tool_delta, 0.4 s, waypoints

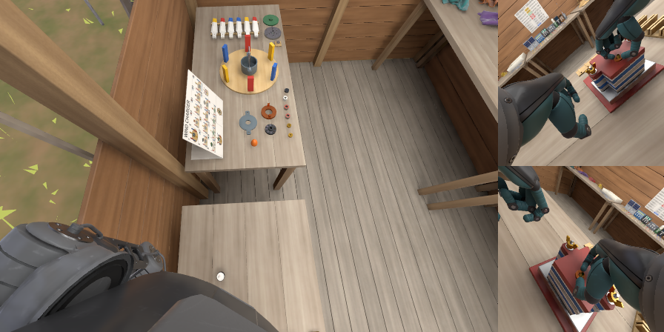R 54 871 -560, -5 100 9, 85 0 53, 8, tips 17 30 107, 18 61 108, 7 45 65, -10 42 57. L -17 849 -407, -1 100 0, -99 -1 12, 18, tips 17 -24 107, 17 -70 108, 6 -43 74, -10 -40 66. Base. Camera 996, 0 94 33, 100 0 0

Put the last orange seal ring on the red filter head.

R500500496500500500506t500495501i500505500m500500500r500499501 L500500500500500499499t501500501i500500500m500500499r500500499 B500500500
